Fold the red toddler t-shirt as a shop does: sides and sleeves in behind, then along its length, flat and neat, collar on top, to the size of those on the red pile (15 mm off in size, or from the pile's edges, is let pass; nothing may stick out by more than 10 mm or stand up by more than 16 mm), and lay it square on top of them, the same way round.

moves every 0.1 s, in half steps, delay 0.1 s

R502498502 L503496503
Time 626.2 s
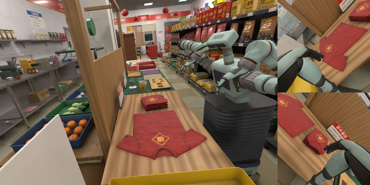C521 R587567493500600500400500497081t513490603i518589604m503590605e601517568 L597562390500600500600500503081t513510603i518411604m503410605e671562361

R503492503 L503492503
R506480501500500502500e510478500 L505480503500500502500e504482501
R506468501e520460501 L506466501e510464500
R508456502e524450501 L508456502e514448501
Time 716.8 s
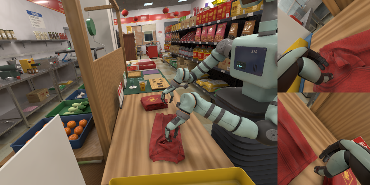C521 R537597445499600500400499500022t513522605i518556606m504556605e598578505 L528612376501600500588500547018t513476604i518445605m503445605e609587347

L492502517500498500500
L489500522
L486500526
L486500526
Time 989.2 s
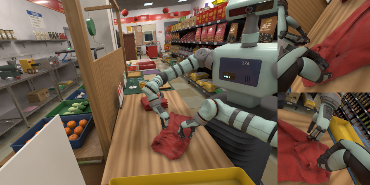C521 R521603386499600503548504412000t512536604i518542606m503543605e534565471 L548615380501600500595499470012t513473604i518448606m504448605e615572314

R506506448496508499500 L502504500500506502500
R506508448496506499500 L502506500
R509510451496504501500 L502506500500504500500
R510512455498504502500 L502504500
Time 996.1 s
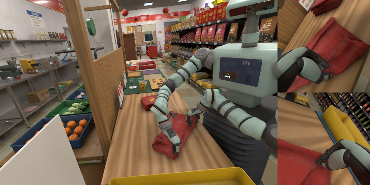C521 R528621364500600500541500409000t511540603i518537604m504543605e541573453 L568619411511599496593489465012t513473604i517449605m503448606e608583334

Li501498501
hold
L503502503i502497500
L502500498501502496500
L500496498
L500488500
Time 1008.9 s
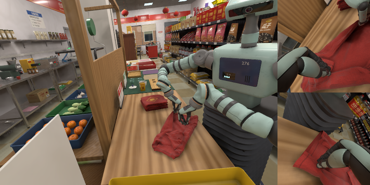C521 R549612439489599508581513442000t512535606i516542605m502540606e548559517 L548605395508600498598492481000t512466605i517459605m504458605e604573327

R511498496502500502500 L457496472499490504500t501496499i500499500
R512498494503500503500 L457498474500490502500
R510500494503500505500 L456498476500492502500
R510502494 L456498478501492504500i501499500
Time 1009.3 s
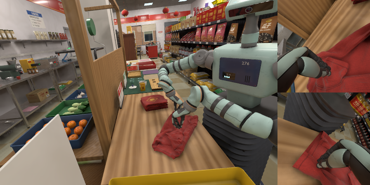C521 R551612438487599510580516443000t512535606i516542605m502540606e547560516 L538606389507600499599493488000t512466605i517459605m504458605e603572327

R510502494503500505500 L456498478501490504500
R510502494503500505500 L456500478499490504500
R509502496503500505500 L455500480499490504500t501497499i500498500
R511504496503500505500 L455500480501490504500
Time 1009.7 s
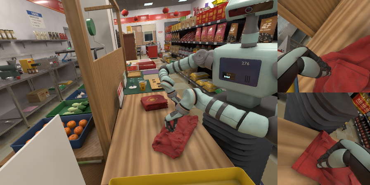C521 R552613437484598512580520443000t512535606i516542605m502540606e546561515 L528606384505600499600495495000t512466605i518459605m504458605e600570330

R511504496503500505500 L455502480501490504500
R510506494 L457504480499490504500i500499500
R510506494503500505500 L459506480499490504500t500496499
R509506496503500505500 L461508481499490506500
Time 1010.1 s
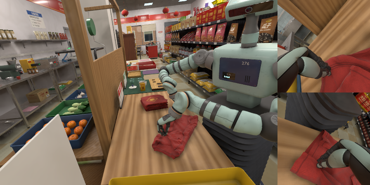C521 R554615436481597514579524443000t512535606i516542605m502540606e546563513 L517608380503600500600497503000t512466605i518459605m504458605e597569333

R507504497 L469506485499492504500
R507504497502500502500 L478504489501494504500
L489502493
L497498497500498502500
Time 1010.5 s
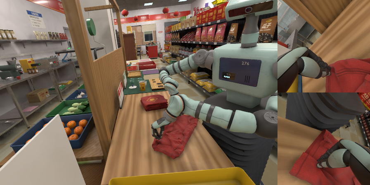C521 R554616436479597515579526444000t512535606i516542605m502540606e546564512 L512609377500600500600500507000t511466605i518459605m504458605e596568336

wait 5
L504496499
hold
hold
hold
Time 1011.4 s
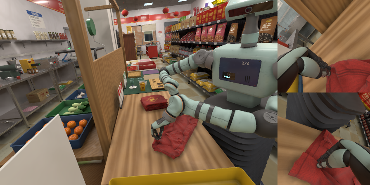C521 R554616436479597515579526444000t512535606i516542605m502540606e546564512 L511609377500600499600500508000t511466605i518459605m504458605e596568336

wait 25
Lt501496499
hold
hold
hold
hold
hold
hold
hold
hold
hold
hold
hold
hold
Lt501496499i500501500
hold
hold
Li499502499
Lt501496499
R504500499502500502500 Li499503499
R505502497 Lt501495498i500503499
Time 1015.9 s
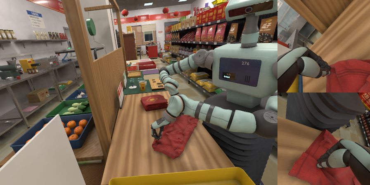C521 R554616436479597515579526444000t512535606i516542605m502540606e546564512 L511609377500600499600500508000t512465605i518457606m504458605e596568336

R505504495502500502500
R505504495502500502500 Lt501496499
R505504495 Lt501495499
R505506495 Li499503499
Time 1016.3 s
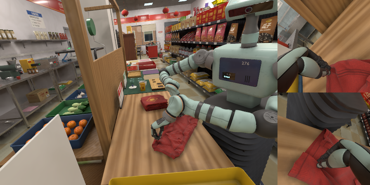C521 R555618435478596516578528444000t512535606i516542605m502540606e546565511 L511609377500600499600500508000t512465605i518458606m504458605e596568336

R505504495
Lt501496499
Li500503499
hold
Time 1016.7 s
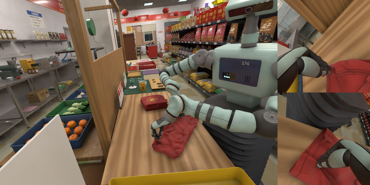C521 R555619435477596516578528444000t512535606i516542605m502540606e546566510 L511609377500600499600500508000t512465605i518457606m504458605e596568336

Li500502499
hold
R504498499498500500500t503518493i500488495m502495496
R504496499497500497500t502506497i501499499m501503498 Li500503499
R507496497495500493500t501493499i501511501m501512499
R507496495492500488500t501489499i501514501m500514500
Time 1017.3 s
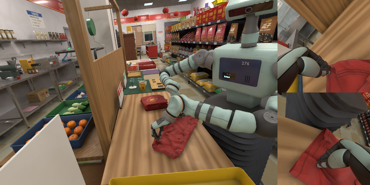C521 R556619435479597514579525444000t512534605i517544606m502542605e546566511 L511609377500600499600500508000t512464605i518457606m504458605e596568336

R507494495491500488500t501487499i500513499m501513500
R507492497491500488500t500492500i500506499m501506500 Li499503499
R507492497492502490500t500497500i500501499
R505494497495502493500
